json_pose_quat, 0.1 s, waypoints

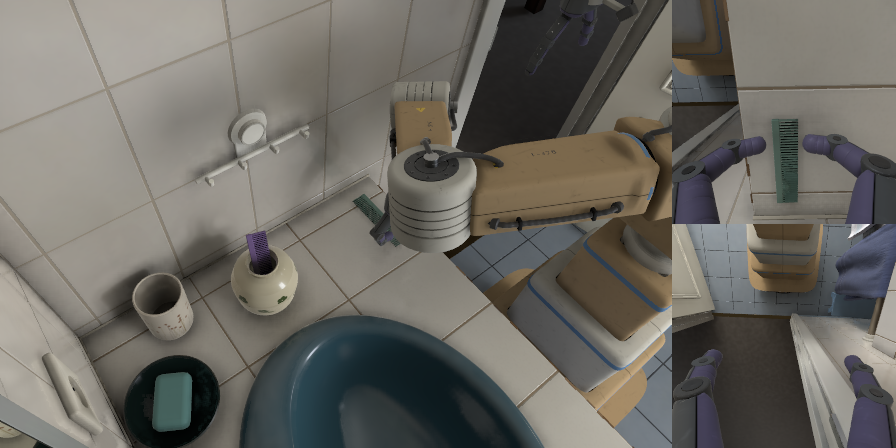R 346 16 221, 0 0 -100, 0 100 0, 126, tips 0 -74 146, 0 74 147. L 301 402 20, 0 0 -100, -2 100 0, 34, tips 0 26 130, 0 -25 131. Camera -34 838 823, 43 -36 -83, -60 -80 4
{"right": {"position": [0.346, 0.016, 0.221], "rotation": [0.001, 0.000, -1.000, 0.001], "gripper": 0.126, "thumb": [0.000, -0.074, 0.146], "index": [0.000, 0.074, 0.147]}, "left": {"position": [0.301, 0.402, 0.020], "rotation": [0.001, -0.012, 1.000, 0.002], "gripper": 0.034, "thumb": [0.000, 0.026, 0.130], "index": [0.000, -0.025, 0.131]}}

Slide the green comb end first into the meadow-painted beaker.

{"right": {"position": [0.346, 0.016, 0.220]}, "left": {"position": [0.299, 0.403, 0.002], "rotation": [0.002, -0.015, 1.000, 0.001], "thumb": [0.000, 0.025, 0.130]}}
